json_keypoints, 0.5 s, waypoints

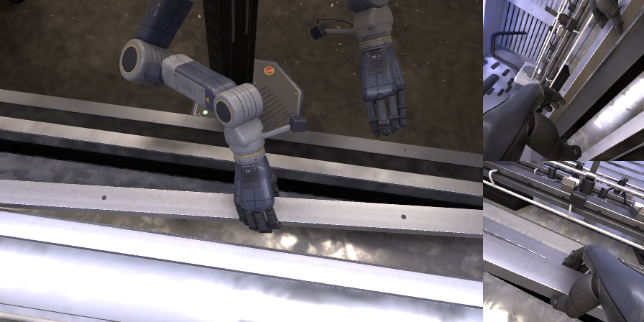R 593 -405 1133, 34 18 -92, 74 -66 14, 44, tips 15 19 125, 21 78 126, 4 79 125, -12 79 122, -28 80 109. L 574 -128 1199, 48 9 -87, -68 67 -30, 75, tips 15 -2 124, 21 -92 126, 4 -92 125, -12 -93 122, -28 -94 107. Camera 722 -597 1988, -28 22 -94, 60 80 1
{"right": {"points": [553.0, -427.4, 1244.1, 569.9, -384.1, 1128.9, 617.0, -426.6, 1137.7], "thumb": [14.7, 19.5, 124.5], "index": [21.0, 78.4, 125.7], "middle": [4.0, 78.7, 125.5], "ring": [-12.1, 79.0, 121.6], "little": [-27.6, 80.4, 108.9]}, "left": {"points": [515.6, -139.1, 1303.4, 541.3, -95.8, 1184.5, 605.8, -159.8, 1213.4], "thumb": [15.1, -1.8, 124.1], "index": [21.0, -92.0, 125.7], "middle": [4.1, -92.3, 125.3], "ring": [-12.4, -92.9, 121.6], "little": [-28.0, -94.0, 107.5]}}

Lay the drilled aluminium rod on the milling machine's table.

{"right": {"points": [479.4, -370.8, 1249.6, 499.0, -331.8, 1135.2, 537.3, -361.6, 1142.1], "thumb": [19.5, 60.3, 108.8], "index": [20.3, 54.9, 120.5], "middle": [4.4, 67.0, 122.3], "ring": [-11.7, 73.0, 120.5], "little": [-27.6, 76.4, 108.9]}, "left": {"points": [552.1, -166.7, 1291.8, 578.1, -123.7, 1172.8, 642.6, -188.0, 1202.1], "thumb": [15.2, -1.5, 124.1], "index": [20.9, -92.2, 125.7], "middle": [4.0, -92.1, 125.3], "ring": [-12.5, -92.5, 121.7], "little": [-27.2, -94.3, 106.9]}}
